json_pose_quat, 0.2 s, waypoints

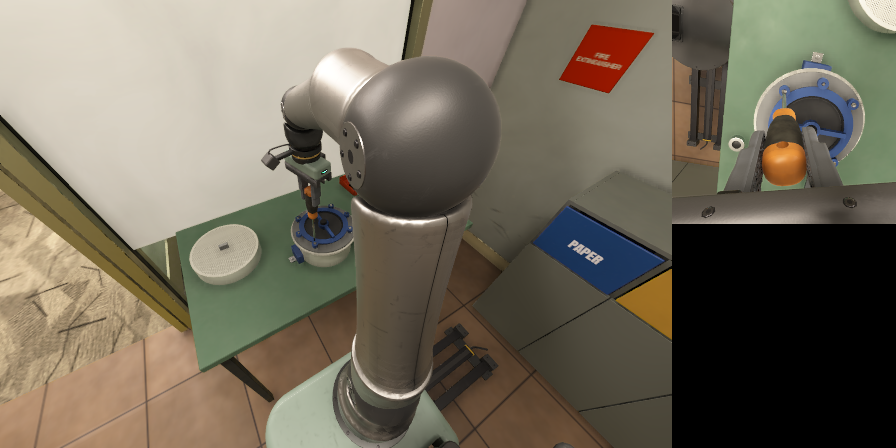R 450 -76 309, 0 0 -100, 96 27 0, 31. Base. Camera 1 110 723, 59 -34 -73, -50 -86 0
{"arm": {"position": [0.450, -0.076, 0.309], "rotation": [0.000, 0.603, 0.797, 0.000], "gripper": 0.031}, "base": [0.000, 0.000, 0.000]}

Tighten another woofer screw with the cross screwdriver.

{"arm": {"position": [0.450, -0.076, 0.301], "rotation": [0.000, 0.384, 0.923, 0.000], "gripper": 0.022}}
